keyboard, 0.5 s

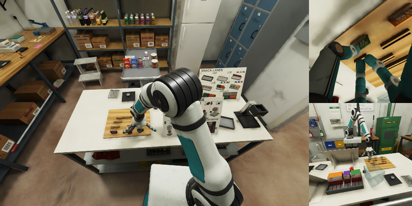R -105 782 440, -5 99 12, -8 -12 99, 15, tips 0 -15 147, 112 -37 129, 9 13 146, -9 13 147, -109 -35 133. Base. Camera 854, 0 76 65, 100 0 0

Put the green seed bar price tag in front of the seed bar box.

> r4 s6 z4 thumb 0 -4 1 middle 2 2 0 ring -2 2 0
